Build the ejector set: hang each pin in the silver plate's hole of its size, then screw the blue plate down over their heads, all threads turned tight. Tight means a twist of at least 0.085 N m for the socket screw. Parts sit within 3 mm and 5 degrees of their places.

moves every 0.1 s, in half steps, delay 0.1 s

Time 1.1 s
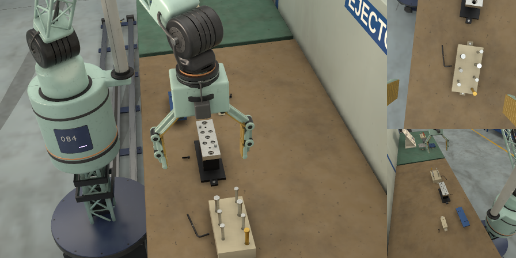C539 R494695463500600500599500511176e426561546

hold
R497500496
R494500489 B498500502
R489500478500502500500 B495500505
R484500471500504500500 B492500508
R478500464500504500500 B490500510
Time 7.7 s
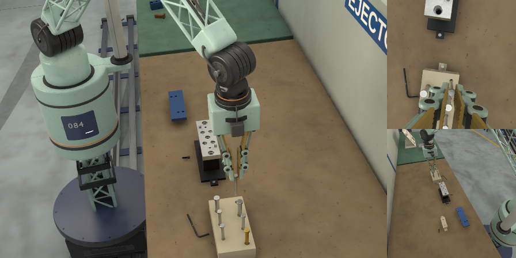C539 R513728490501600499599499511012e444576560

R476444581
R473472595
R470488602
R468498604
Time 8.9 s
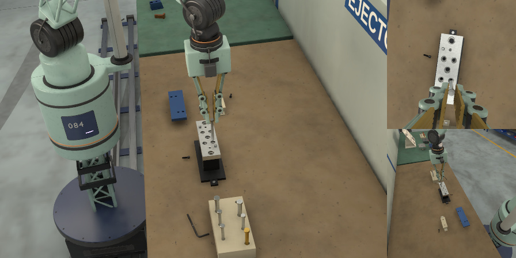C539 R499720540500600499599500511012e431553591

R500502500
hold
hold
R500506500
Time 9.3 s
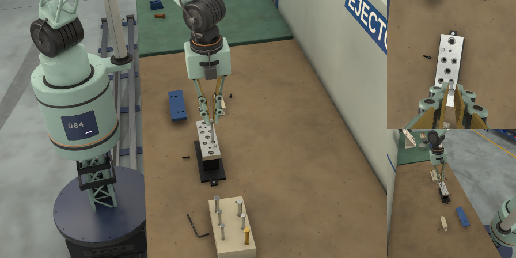C539 R499721540500600500599500511012e431553590

R500512498500500498500
R500518498
R498524500500500498500
R500544500
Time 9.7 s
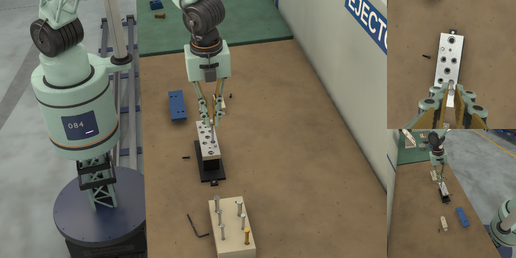C539 R499723540501600500599499511012e432554589

R500560500
R500564500
R498554500
R498538500
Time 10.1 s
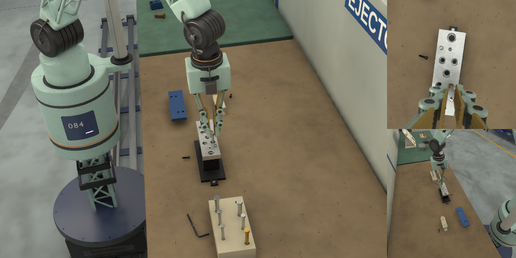C539 R499734540501600500599499511012e438559585

R500524500498500500510
R500510500498500500508
hold
hold
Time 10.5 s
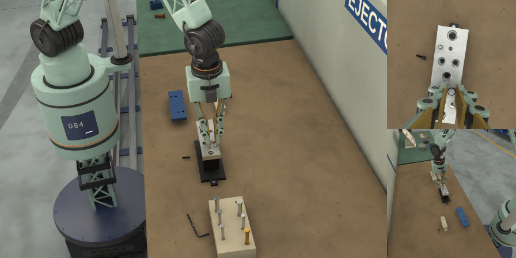C539 R499740540501600499599499511021e441561583

hold
hold
hold
hold
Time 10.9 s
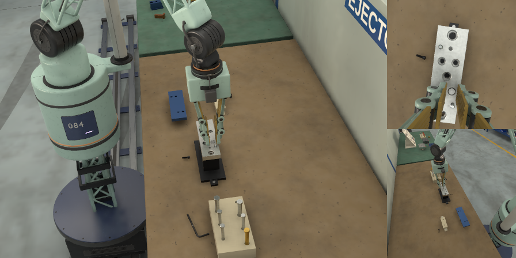C539 R498740540501600499599499511020e441561583

R500488498
R501476494500500500507
R501466477
R501464455
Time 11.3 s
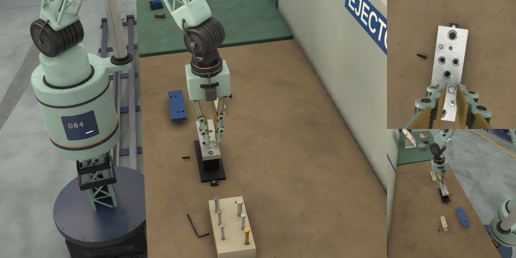C539 R498738539501600499599499511021e439560584

R500476429502500502500
R502490408
R503502395
R503502393
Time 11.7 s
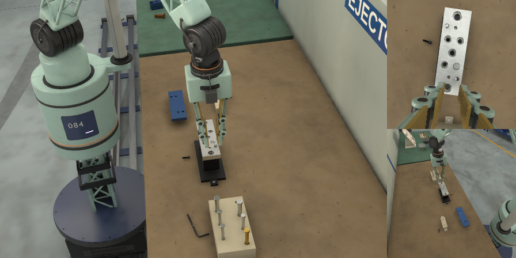C539 R499732525501600500599499511027e437561578

R503502395
R503504395
R501504394
R501506396496500501500
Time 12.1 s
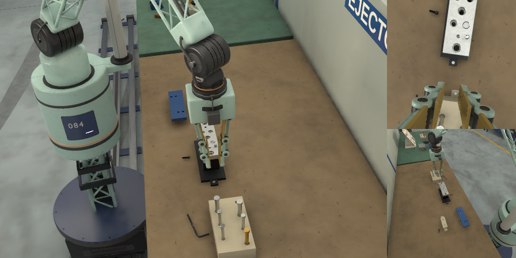C539 R499733503500600501599499511027e438569565

R502522408
R501538424
R501544453
R500540480
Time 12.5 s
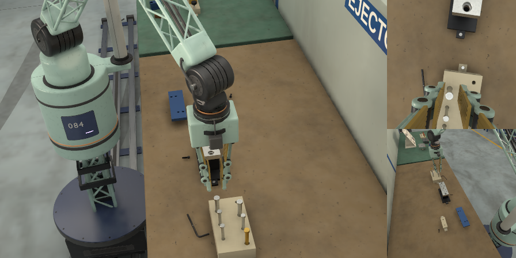C539 R499736484500600502599500511027e440578553

R499528496
R500518500
hold
hold
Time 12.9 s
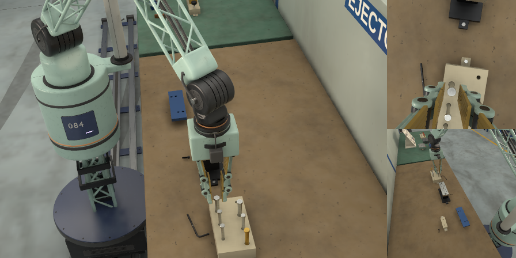C539 R499743481500600501599500511027e441582549

R500500500
hold
R500500500500500500482
R500500500
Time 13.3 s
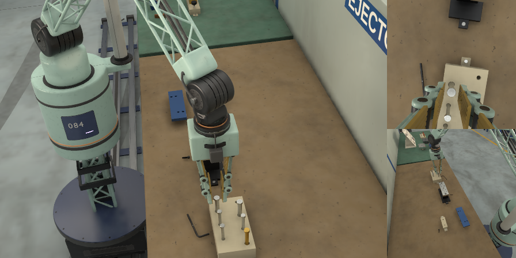C539 R499743481500600500599500511027e441582550

hold
hold
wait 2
R500498500
R500486500
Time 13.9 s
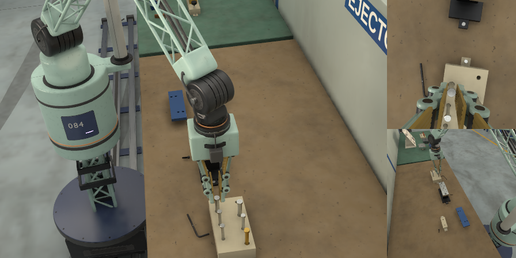C539 R499743481500600500599500511016e441582550

R500470500
R500444502
R499424506
R499406523
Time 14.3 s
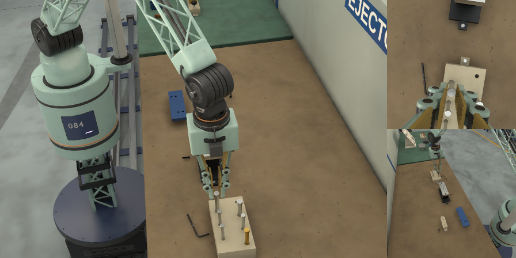C539 R499737481500600500599500511016e439579552

R497406546
R497426574
R495452595
R493478608
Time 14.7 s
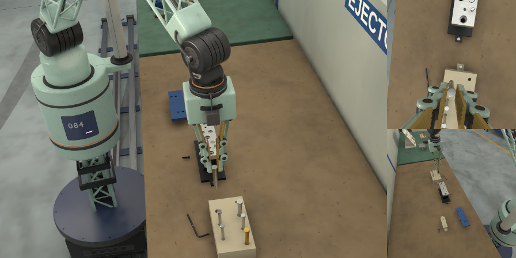C539 R499718490501600499599499511016e433567564

R493492614
R495502613
R493506608
R495516585
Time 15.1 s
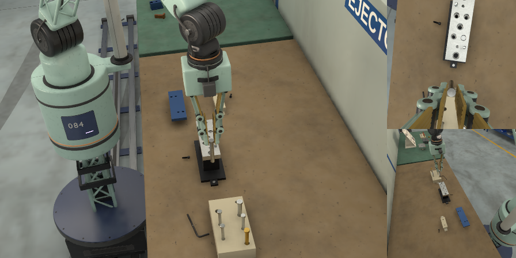C539 R498715514501600498599500511016e430557579

R498524558
R500526529
R500520508
hold
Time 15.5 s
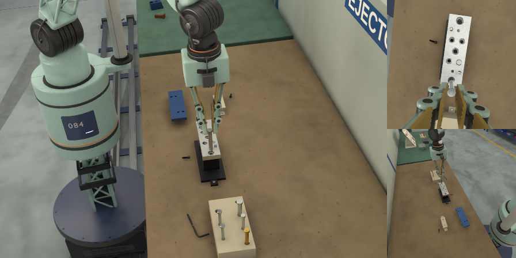C539 R497719527500600499599500511016e430555585

hold
hold
R500500500
R500502500
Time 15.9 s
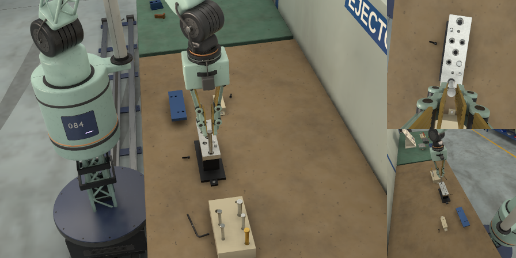C539 R497721527500600500599500511016e431556583

R500506500
R500514500
R500520500
R498526500
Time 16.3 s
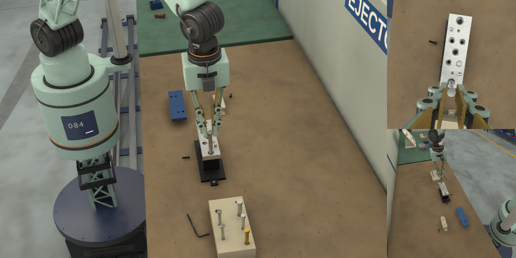C539 R497722527500600500599500511016e432557583

R498544500
R500560500500500498500
R502564500
R500552500
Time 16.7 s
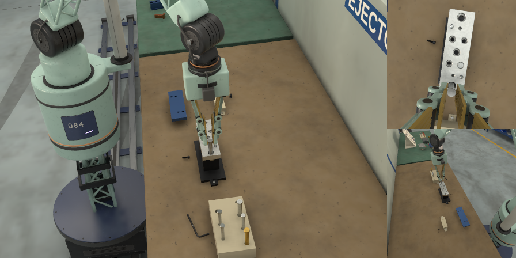C539 R497731527500600500599500511016e436560579

R500536500
R500522500500500500510
R500508500500500500507
hold
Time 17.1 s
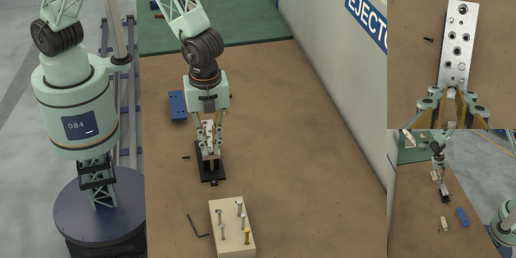C539 R497740527501600500599499511017e440564576

hold
hold
hold
R500488498
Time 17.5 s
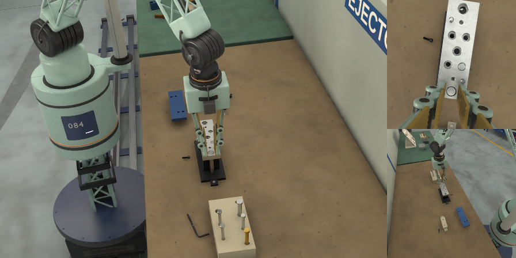C539 R497740527501600500599499511023e440564576

R503474493500500500504
R509462474
R518466449
R529480421
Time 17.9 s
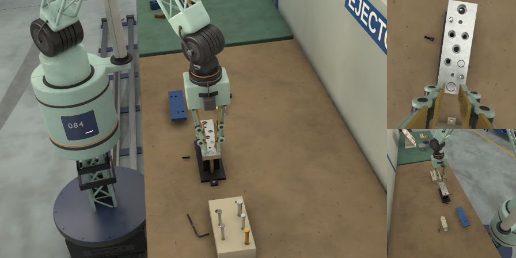C539 R498735525501600500599499511027e438563576

R535494403
R540502394
R538502394498500500500
R540502394
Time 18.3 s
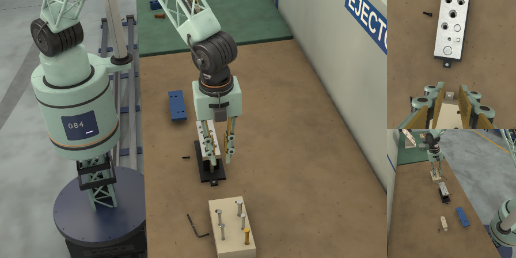C539 R504733506500600501599500511027e441570566

R540506394
R535518403
R532534416
R521544443
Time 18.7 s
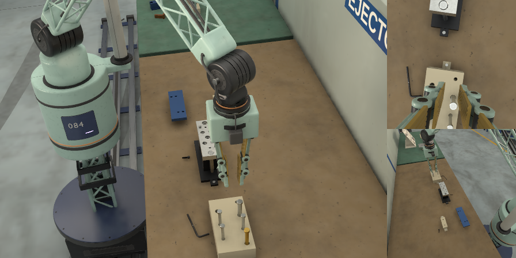C539 R512733484499600502599501511027e446582554

R511546473
R503532493
R502520500
hold
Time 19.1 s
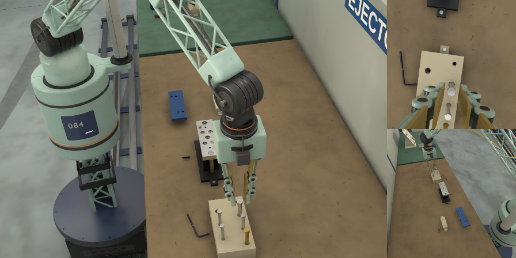C539 R515742476499600501599500511027e450591547

hold
R500500500
hold
R500500498500500500482
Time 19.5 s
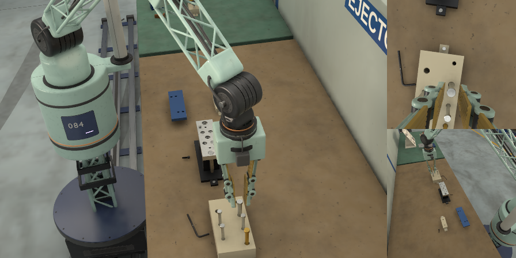C539 R515743477500600500599500511027e450590548

hold
hold
hold
hold
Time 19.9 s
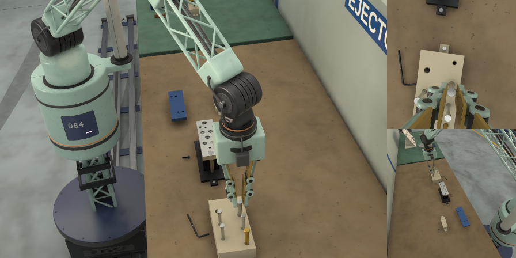C539 R515743476500600500599500511016e450590547

hold
R500498500
R500488500
R500472502
R500446502
R499424506
